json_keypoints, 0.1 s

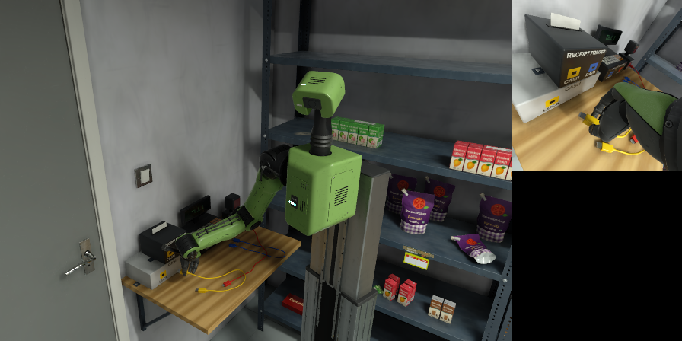R 309 -441 91, 14 -11 -98, -73 -68 -3, 10, tips 15 34 124, 21 60 126, 3 58 125, -13 55 122. Base. Camera 855 749 1057, -56 -74 -38, -80 60 1
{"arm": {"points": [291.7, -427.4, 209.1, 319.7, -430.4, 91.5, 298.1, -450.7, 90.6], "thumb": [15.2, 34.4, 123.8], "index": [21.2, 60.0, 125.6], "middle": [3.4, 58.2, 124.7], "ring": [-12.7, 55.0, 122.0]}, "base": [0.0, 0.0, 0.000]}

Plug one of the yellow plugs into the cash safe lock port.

{"arm": {"points": [299.8, -418.6, 196.1, 325.1, -429.1, 78.8, 308.6, -440.4, 78.0], "thumb": [16.2, 49.2, 118.9], "index": [20.5, 49.9, 122.2], "middle": [3.8, 54.1, 123.0], "ring": [-12.6, 53.8, 121.5]}, "base": [-0.3, 0.0, 0.000]}
